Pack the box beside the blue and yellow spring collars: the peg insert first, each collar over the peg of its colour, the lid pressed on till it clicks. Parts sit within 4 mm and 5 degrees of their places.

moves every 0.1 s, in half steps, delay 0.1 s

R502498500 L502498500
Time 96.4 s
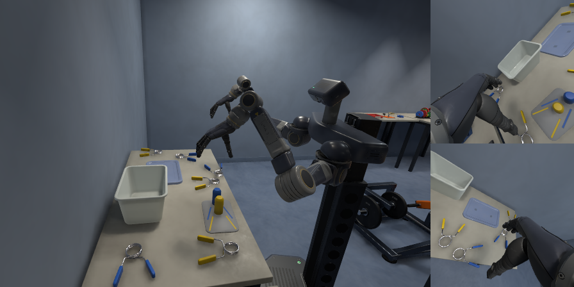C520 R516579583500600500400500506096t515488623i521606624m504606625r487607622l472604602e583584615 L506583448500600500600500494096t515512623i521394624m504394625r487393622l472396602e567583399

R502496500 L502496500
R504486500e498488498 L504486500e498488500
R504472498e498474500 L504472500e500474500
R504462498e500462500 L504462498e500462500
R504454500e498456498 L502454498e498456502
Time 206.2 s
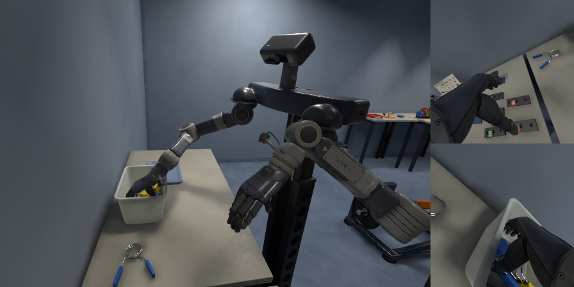C520 R431643457497599512401499483079t515500624i521594626m504594625r488594621l472593607e472587534 L529590369500600500588500548096t515512623i521394624m504394625r487393622l472396602e617579361

R502398498e480454497
R503404484498498498500e479454483
R504420464498496498500
R507462436496492500500
R510508411494490498500
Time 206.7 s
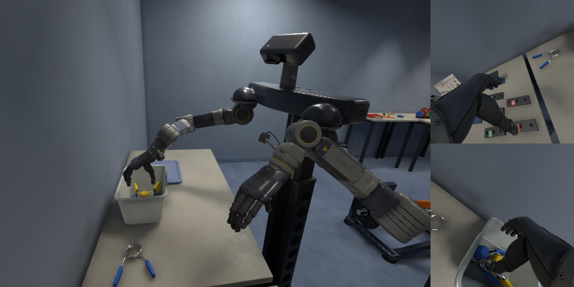C520 R432619453498599511402500481079t515500624i521594626m504594625r488594621l472593607e467578531 L529590369500600500588500548096t515512623i521394624m504394625r487393622l472396602e617579361

R512534405492490498500e499510428
R512546409492492498500e503510432
R510554415494492500500
R510560421494490500500
R509568430492492498500
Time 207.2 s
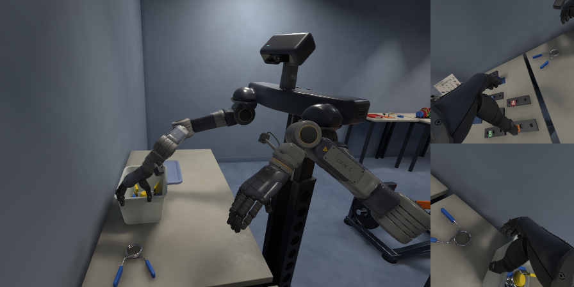C520 R434628427499600505404500473079t515500624i521594626m504594625r488594621l472593607e467580512 L529590369500600500588500548096t515512623i521394624m504394625r487393622l472396602e617579361

R507576438494494500500
R506582452496494500500e522526453
R504584466496496500500e522526465
R501572484496498500500e521526477
R502556496e517522487
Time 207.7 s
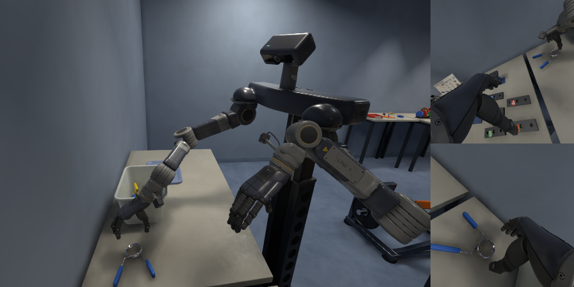C520 R436651410500600501406501466079t515500624i521594626m504594625r488594621l472593607e474589497 L529590369500600500588500548096t515512623i521394624m504394625r487393622l472396602e617579361

R500532502e510512494
hold
hold
hold
R502520502t500505500i500496500m500495500r500495500l500489502
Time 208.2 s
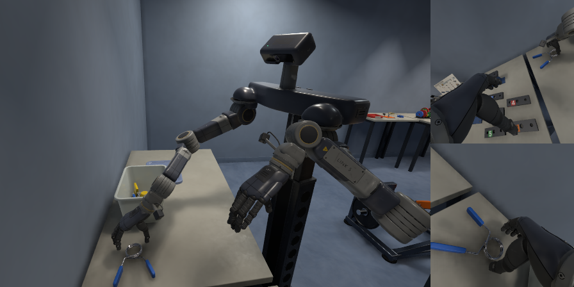C520 R436657410500600500406500466079t515500624i521594626m504594625r488594621l472593607e475591496 L530590369500600500588500548096t515512623i521394624m504394625r487393622l472396602e617579361

R502540502
R500542502t500505500i500496500m500495500r500495500
R500532502t500505500i500496500m500495500r500495500l500494500
R502518504t500505500i500496500m500495500r500495500l500495500
Rt500505500i500496500m500495500r500495500l500495500
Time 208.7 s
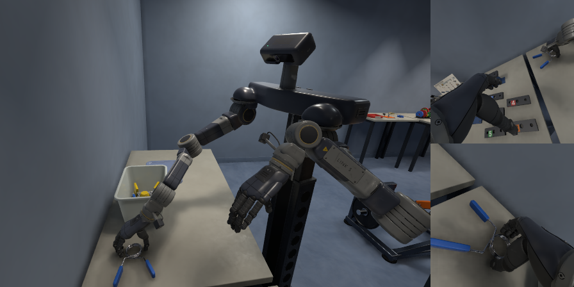C520 R436666410500600500406500466066t515506624i521588626m504587625r488587621l472580609e478594494 L529590369500600500588500548096t515512623i521394624m504394625r487393622l472396602e617579361

Rt500505500i500496500m500495500r500495500l500495500
Rt500505500i500496500m500495500r500495500l500495500
Rt500505500i500496500m500495500r500495500l500495500
Rt500505500i500495500m500495500r500495500l500495500
Rt500499500i500495500m501500500r500495500l500495500
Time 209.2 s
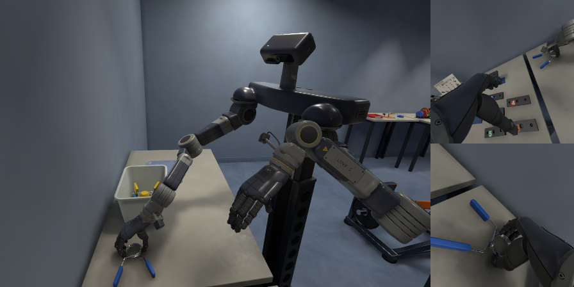C520 R436667410500600500406500466054t515512624i521582626m504581625r488580621l472572609e478594494 L530590369500600500588500548096t515512623i521394624m504394625r487393622l472396602e617579361

Ri500495500m500501500r500495500l501495500
Rt500508499i500497499m500497499r500497500l501507500
Rt501524497i499491499m500493499
Rt502537491i499484497m500490498
Rt503538490i499481497m500488498
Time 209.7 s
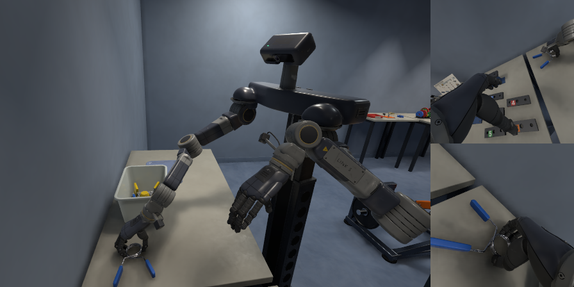C520 R436666410500600500406500466050t515515624i521580625m504581626r488574622l473576609e478594494 L530590369500600500588500548096t515512623i521394624m504394625r487393622l472396602e617579361

Rt503537489i499478496m500485497r500495499l500499500
hold
hold
Rl500499500
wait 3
R500494502
